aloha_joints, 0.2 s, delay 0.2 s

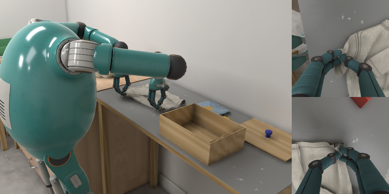R joints 78 43 -77 97 79 -80 -111, 448 -104 28, 1 -1 -100, -100 -1 -1, 0, tips 0 -8 145, 12 5 146, -12 3 145. L joints 76 50 -77 112 -103 81 79, 388 121 38, 1 0 -100, 100 0 1, 0, tips 0 7 145, 12 -4 146, -12 -5 146. Torso joints 487. Base. Camera -423 -1204 677, 54 74 -40, 81 -59 1
[1.321, 0.876, -1.339, 1.962, -1.794, 1.418, 1.372, 0.00, 0.000, 0.007, 0.145, 0.012, -0.004, 0.146, -0.012, -0.005, 0.146, 1.358, 0.756, -1.345, 1.684, 1.377, -1.398, -1.936, 0.00, 0.000, -0.008, 0.145, 0.012, 0.005, 0.146, -0.012, 0.003, 0.145, 0.487, 0.000, 0.000, 0.000]

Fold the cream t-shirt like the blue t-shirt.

[1.373, 0.887, -1.329, 1.937, -1.729, 1.434, 1.342, 0.00, 0.000, -0.023, 0.124, 0.012, 0.019, 0.132, -0.012, 0.019, 0.132, 1.372, 0.760, -1.334, 1.681, 1.399, -1.416, -1.945, 0.00, 0.000, 0.024, 0.124, 0.012, -0.020, 0.132, -0.012, -0.020, 0.131, 0.488, 0.000, 0.000, 0.000]
